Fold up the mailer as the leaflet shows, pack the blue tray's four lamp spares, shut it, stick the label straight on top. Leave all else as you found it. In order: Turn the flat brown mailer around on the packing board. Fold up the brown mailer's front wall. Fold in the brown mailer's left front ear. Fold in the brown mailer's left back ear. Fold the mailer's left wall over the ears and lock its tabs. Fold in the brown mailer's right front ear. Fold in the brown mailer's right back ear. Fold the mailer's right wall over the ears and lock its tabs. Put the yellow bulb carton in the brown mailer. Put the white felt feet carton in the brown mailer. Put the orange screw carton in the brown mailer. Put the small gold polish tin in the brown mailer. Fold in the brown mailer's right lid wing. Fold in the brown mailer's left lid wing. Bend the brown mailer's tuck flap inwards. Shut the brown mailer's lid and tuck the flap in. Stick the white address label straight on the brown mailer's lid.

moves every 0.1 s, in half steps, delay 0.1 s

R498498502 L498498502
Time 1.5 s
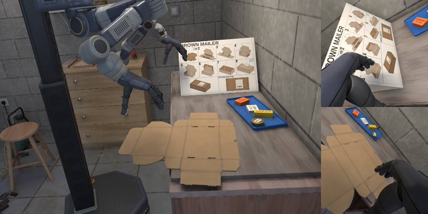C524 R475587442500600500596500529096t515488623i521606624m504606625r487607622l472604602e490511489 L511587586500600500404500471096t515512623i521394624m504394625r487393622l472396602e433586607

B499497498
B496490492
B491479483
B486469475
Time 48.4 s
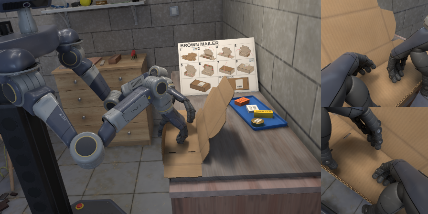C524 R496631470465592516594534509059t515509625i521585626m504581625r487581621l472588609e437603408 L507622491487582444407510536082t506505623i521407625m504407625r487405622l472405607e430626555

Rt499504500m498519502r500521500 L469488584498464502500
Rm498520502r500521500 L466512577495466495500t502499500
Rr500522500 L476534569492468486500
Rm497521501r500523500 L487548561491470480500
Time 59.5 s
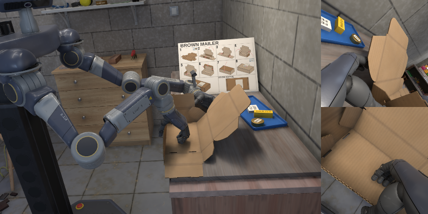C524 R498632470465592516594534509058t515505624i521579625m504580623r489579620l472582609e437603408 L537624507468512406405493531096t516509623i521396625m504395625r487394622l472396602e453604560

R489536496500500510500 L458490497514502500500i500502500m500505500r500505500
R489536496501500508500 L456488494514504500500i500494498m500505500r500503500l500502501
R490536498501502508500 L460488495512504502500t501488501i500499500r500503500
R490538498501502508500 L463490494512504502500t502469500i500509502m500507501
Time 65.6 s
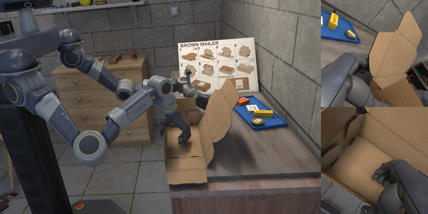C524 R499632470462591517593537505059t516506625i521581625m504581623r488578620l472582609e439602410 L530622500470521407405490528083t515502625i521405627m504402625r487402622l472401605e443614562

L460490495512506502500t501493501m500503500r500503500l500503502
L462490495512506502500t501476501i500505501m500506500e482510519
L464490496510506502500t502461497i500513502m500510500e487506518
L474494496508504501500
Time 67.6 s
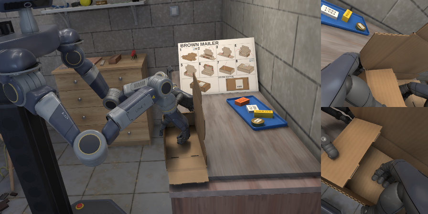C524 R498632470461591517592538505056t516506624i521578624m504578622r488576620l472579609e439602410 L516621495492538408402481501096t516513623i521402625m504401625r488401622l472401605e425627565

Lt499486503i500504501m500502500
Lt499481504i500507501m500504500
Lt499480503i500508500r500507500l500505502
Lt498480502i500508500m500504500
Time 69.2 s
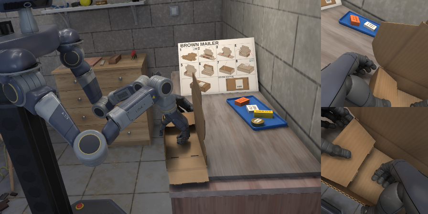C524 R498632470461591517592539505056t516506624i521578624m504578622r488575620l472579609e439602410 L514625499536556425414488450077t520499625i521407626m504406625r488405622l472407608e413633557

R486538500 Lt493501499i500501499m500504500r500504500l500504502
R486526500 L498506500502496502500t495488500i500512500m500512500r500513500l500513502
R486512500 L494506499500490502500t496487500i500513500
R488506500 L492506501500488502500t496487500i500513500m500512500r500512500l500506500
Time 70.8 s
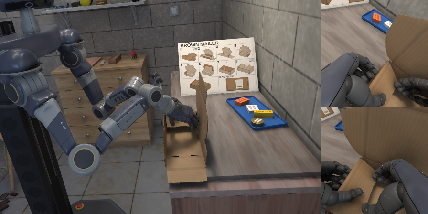C524 R510627485498588547600503500059t516511624i521584625m504585625r488586621l472588609e430614413 L510626498551558436434479428043t517483624i521424625m504426625r488429621l473427609e414633553

Lt500495500i500506500m500503500r500503500l500503500
Lt500495500r500502500l500502500
Rt500499500 Lt500494500i500506500m500503500r500502500l500502500
Ri501501500 Lt499495499i500506499r500502500l500502500
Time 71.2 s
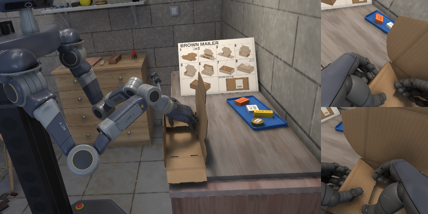C524 R509626485499588547600502499061t515509625i521585625m504585625r488586621l472588609e430614413 L509626498553558438436479426040t517482624i521426626m504429625r488433621l473431609e414633552

Lt499497499i500505499
Lt499498500m500501500
R496500501 Lt499499500i500504500
Lt499499500i500503500
Lt499499500
hold
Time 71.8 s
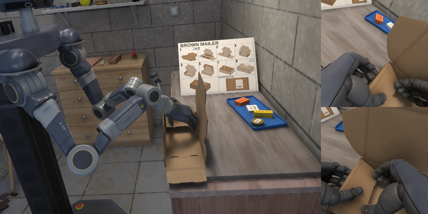C524 R509626485499588547600502499062t515508625i521586625m504585625r488586621l472588609e429614413 L510626498553558438436479426040t517483625i521426626m504429625r488434621l472432609e414633552

Lt499500500
R499506506502502500500 Li500502500
R501520516506506499500 L495500495t500499500i500501500
R502524523506508499500i499500500 Lt500501500i500499500m500498500r500498500l500498500
R499516516 L493498493t501503500i500497500m500497500r500497500l500497500
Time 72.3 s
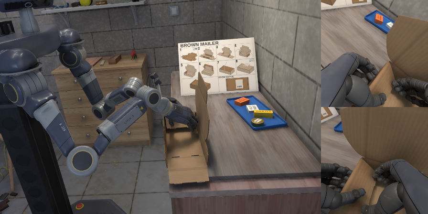C524 R510629487501587550600501496062t515508625i521585625m504585625r488586621l472588609e428616414 L509626498553558438436479426040t517483625i521425626m504429625r488434621l472432609e414633552

L494498499489510506500t500505500i500496500m500496500r500495500l500495500
Rt501501500 L496494510467526517500t500507500i500493500m500491500r500489500l500489500
L499492520458538521500t499508500i500490499m500487500r500486501l500483500
Ri501500500 L500490524462548520500t499505500i500490499m500490500r500486500e511494532
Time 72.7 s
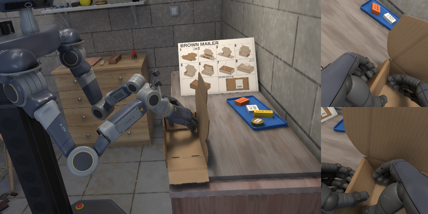C524 R510630488501586550600502495063t515507624i520586625m504585625r488586621l472588609e428617415 L508625498540551424430463439053t517488625i521419626m504422626r488426622l472424609e413634553

L502492523477556514500t499503500i500495499r500490500
L504494521497566508500i501500500
L505496517508570499500t499500500i500503500r500498500l500499500
L508498514513570494500
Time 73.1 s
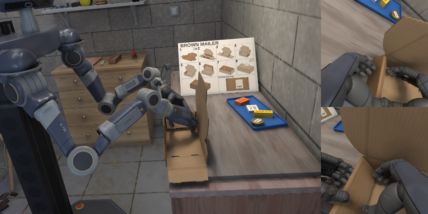C524 R510630488501587550600501495062t515508624i521586625m504585625r488586621l472588609e428617415 L508624503498544410416451478065t516493625i521411625m504414626r488414622l472413609e419631561

L507500509520560481500i500504500
L500506502527540460500i501504501
L493514495528518444500i501504501
L488520490521496437500
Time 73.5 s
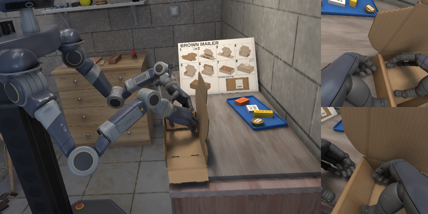C524 R510630488501587550600502495062t515508624i521585625m504585625r488586621l472588609e428617415 L508625505478562425405470504063t515492625i521414625m504414626r488414622l472412609e430624566

R498504502504506490500 L488518488514486446500i501502500
R501512506509520471500 L492508490505492470500
R502518514512526466500e432554531 L495500491
R501518527510520475500e454538533 L498500489
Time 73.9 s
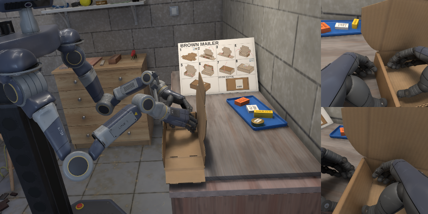C524 R511631489517583553598489485063t515507624i521586625m504585625r488586621l472588609e422621417 L508629504502571430400500498062t514492625i521416626m504414626r488414622l472412609e416631562

R502516535508512487500e483520528 L496500485i500500499
R501514541t506501500 L495500481i501499500
R500512536t508501500 L496500479t505500500i501499500
R500512524t509500501 Lt507501500
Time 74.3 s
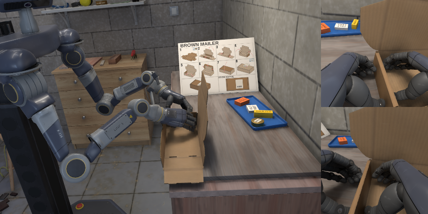C524 R511632494527579555596482478061t509509623i521586625m504585625r488586621l472588609e417626422 L508628503502571430400500497061t510491624i520415625m504414626r488414622l472412609e416631562

Rt512499501 Lt508501500i502500500
Rt513499502 L495502485498500500500t509501501i502499500
Rt515499502 Lt511501501i503499500
Rt516498502
Rt518498501 Lt513501501
R498514512502506498500t519498501 L496502485498502500500
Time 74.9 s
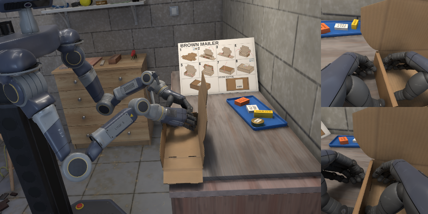C524 R512632495527579555596482478061t508510624i521586625m504585625r488586621l472588609e419626422 L508628503502572430400500497062t510491624i521415625m504414626r488414622l472412609e417631562

R495518503502510498500t520498501 L500502488498506500500t514501501
R494520497502510498500t520498501 L503500492498508500500t514501500
R495524495t518497500 L500500498t514501500i502498501
R496522499 L498488502504502501500t514501500
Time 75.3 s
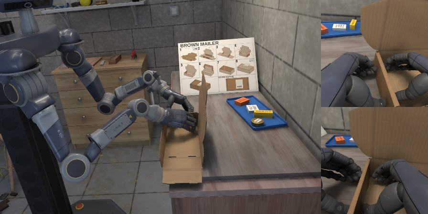C524 R512633493529579554595482475059t517511625i521586625m504585625r488586621l472588609e416627423 L509629504500572430400501501062t513492624i521415625m504414626r488414622l472412609e418631563

Rt509495499 L496462499520502499500e540478517
R497516506 L495444493535502500500i499501500
Rt505494500r498498501 L495442485545500500500t509500500
Rt503493500r497498501 L493454472549498500500t507499500i498501500
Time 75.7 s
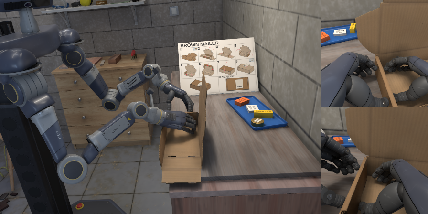C524 R511634492531578554595481474060t523511624i521586625m504585625r490587621l472588609e414628423 L509623505498581441400500504064t519493625i523413626m504414626r488414622l472412609e426626566

Rt501493500 L492476462550494503500t502499500
Rt500493500 L495492469540494503500t492499500
Rt498493500r496498501 L497498483520496501500t491500500
Rt496492500 Lt493500500
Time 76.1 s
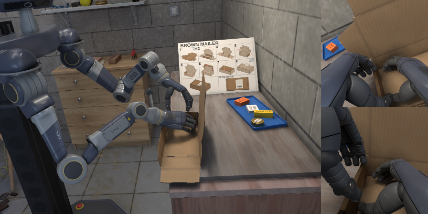C524 R512634492532578554594480474060t524510625i521586625m504585625r490586621l472588609e414628424 L508617499498596472400498501063t523492625i521414626m504414626r488414622l472412609e442615562

Rt495492500 Lt496500500
Rt493492500r496498501 L500498502
Rt492492499r496498501
Rt490492499
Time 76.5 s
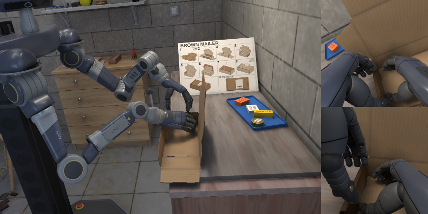C524 R512633492532578554594480474061t522509625i521586625m504585625r488586622l472588609e414628424 L508617499498597474400498500063t515492625i521414626m504414626r488414622l472412609e443615562

Rt490492499 L496498501
Rt489492499r497498500 L494496501
Rt488492499 L496496501
Rt488492499
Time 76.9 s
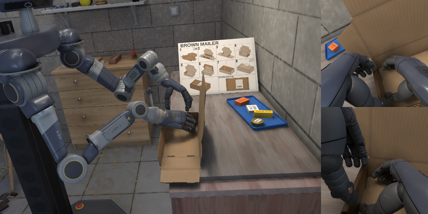C524 R512633493532578554594480473062t520509625i521586625m504585625r487587622l472588609e414628424 L507617499498597474400498501063t515492625i521414626m504414626r488414622l472412609e443615562

Rt487492499
Rt486492498 L498498500
Rt485492498
Rt485492498r499497500 L502500502500504500500
Rt485493498 L507502507500508500500
Rt485493498 L507506507
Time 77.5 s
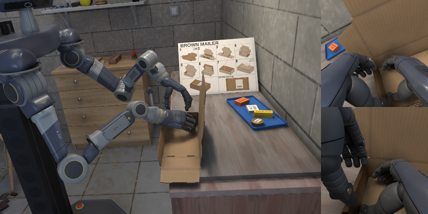C524 R511633493531578555594481473062t518508624i521586625m504585625r486587622l472588609e414628424 L507617500497597474400498502063t515492625i521414626m504414626r488414622l472412609e443615562

Rt484493498 L502512502500502500500
Rt483493498r500496501 L498518500
Rt483494498 L498522498
R497516504498504502500 L496524497
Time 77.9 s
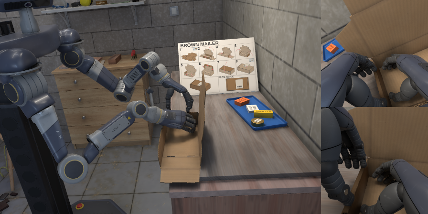C524 R512633493531578555594481473063t518508624i521586625m504585625r486587622l472588609e415628424 L508619501497597474400498504062t515492625i521415626m504414626r488414622l472412609e442616563

R498506510498508502500t483495498r500496500 L498530498
R500504512 L499536496i500500499
R502504511496502501500r501502499 L497540495
R503508507t492494498 L495544495
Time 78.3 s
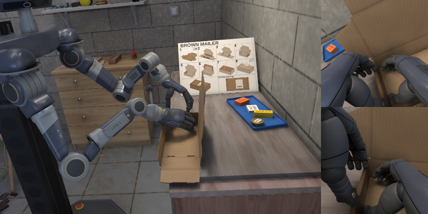C524 R511632494533578554593482469061t509509624i521586625m504585625r486583622l472588609e416628425 L508619501498596473400499505063t516493624i522416626m504414626r488414622l472412609e441616563

R501510504t495493499 L495548495i499499500
R500514498t498493499 L495548495t498498500i498498500
R499520492500500500500t501493500r500501500 L495548495
R499520492t502493500 Li498498501
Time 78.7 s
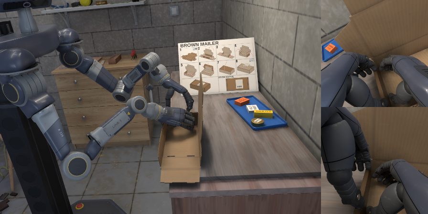C524 R511632495533578553593482469061t507509623i521586625m504585625r487585621l472588609e417627426 L508619501497596473400498505063t516493624i522415625m504414626r488414622l472412609e442616563

Rt501493500 Lt498498501
Rt499493500 Lt498498501
Rt499493500
Rt499492500i500501500m500502500r500501500l500501500 Lt498497502
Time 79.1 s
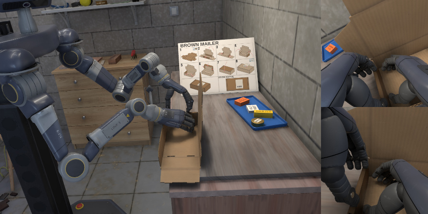C524 R511633493533578553593482469060t513510624i521586625m504585625r487586621l472588609e416628425 L508619500497596473400499505063t516493624i521415625m504414626r488414622l472412609e441616563

R502516502t499484499i500508500m500508500r500508500l500507498 L494532499e489510506
R498516502t500483499l500506498 L494512501
R496518501t499483499 L496498501t498500500
R495518505t497484498 L494486501t500496499i500503500m500502499
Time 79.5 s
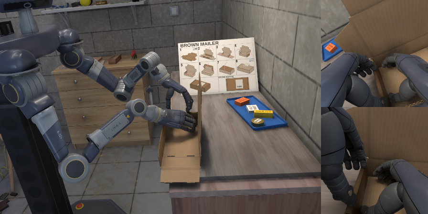C524 R511633493533578553593482469073t517505624i521593625m504592625r487593622l472594608e415628425 L508619501496597474400497505061t515490626i520413626m504414626r488414622l472412609e442615563

Rt493488498 L493472503t502484498i500510500m500505499
R495516505t491491498 L495466505500500498500t503470494i500517499m500509499
R498510502494494509500t490492498 L497470508t500506500i501498500m500498501
R501502496492486525500t489493498m500502500 L494474511m500496501
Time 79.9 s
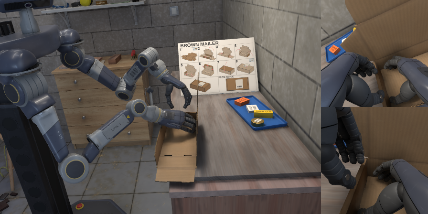C524 R511633493531578554594483470079t521499624i521593625m504592625r487594621l472595607e415629425 L507613501497597475400498505033t516471622i520425625m504420625r488414622l472412609e444613563

R498490487494488523500t489496498e547464474 L496480513
R488482478498494512500t497503500r499498501 L496488511i500496500
R483468456t503507502m500501501 L495492503500504498500
R480454440t505507502 L493492495500512498500
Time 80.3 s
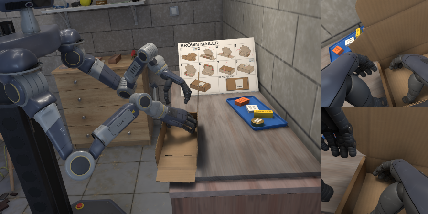C524 R509631490517583553597495477084t510494623i521593625m504594625r487594622l472595607e422623421 L506610504497597475400498505061t515491625i521415626m504415626r488414622l472412609e445612564

R479446431m500499500 L495496485502514498500
R479442431 L498502477503514496500
R467448431489500496500t501501500e488490465 L497506469501516496500
R451460431477500490500e473496467 L496510465500516498500
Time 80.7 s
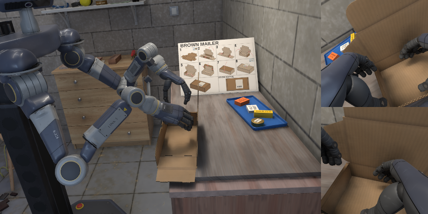C524 R505619475518584552597494477078t514500624i521594625m504593625r487593622l472595607e418623415 L506609500496597476401500515062t515491625i521414626m504415626r488414622l472412609e446611564

R442484427474498487500 L494512462500516498500
R442512423480498486500 L495512461501514496500
R453530419490500486500 L493514458501514496500
R468538413502500486500 L495514459501514496500
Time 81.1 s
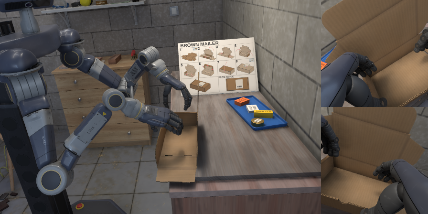C524 R494618457526589538596481479078t515500624i521594625m504593625r487593622l472595607e405626411 L505612491495597477404501527062t515491625i521414626m504415626r488414622l472412609e447611561

R482542407512498490500e406532561 L495514461502516498500
R490542405520500491500e436518552 L495514461502516498500
R494538408524502490500e461510540 L497512461501514496500
R497532414528502491500 L496510465501514496500
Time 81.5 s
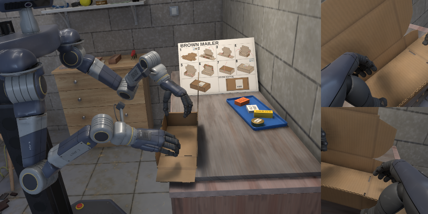C524 R491626438533581548594475476078t515500624i521594625m504593625r487593622l472595607e385634424 L504615482494598480408502538062t515491625i521414626m504415626r488414622l472412609e448611557

R496520442521502494500 L496506475500510498500
R496508477
R498500500
R499498504500500500500
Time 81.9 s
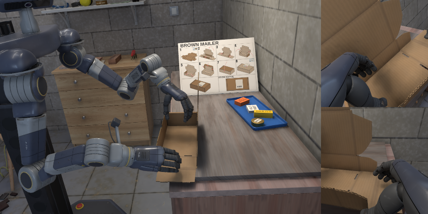C524 R490630428537573557593475472078t515500624i521594625m504593625r487593622l472595607e381635428 L504616478494598480410503543062t515491625i521414626m504415626r488414622l472412609e449610555

hold
L498500502
hold
R497498504
L496500501
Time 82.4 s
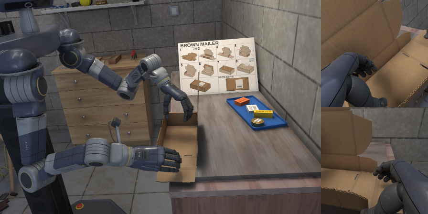C524 R491630428537573557593475472078t515500624i521594625m504593625r487593622l472595607e381635427 L504616478494598480410503543062t515491625i521414626m504415626r488414622l472412609e448610555

R497498504
hold
hold
L499532506500506500500e487512514
L501564508500510500500e475526518
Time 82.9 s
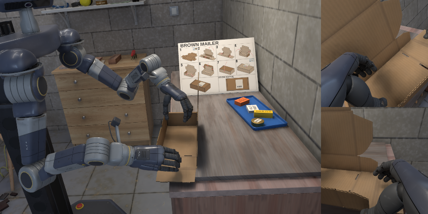C524 R490629428537573557593475472078t515500624i521594625m504593625r487593622l472595607e381635428 L504617478494598480410503543062t515491625i521414626m504415626r488414622l472412609e448610555

L503574507e469532513
R500498502500502500500 L504570501e471526505
R514496502502512500500 L504554501
R529494507506524501500 L500536502
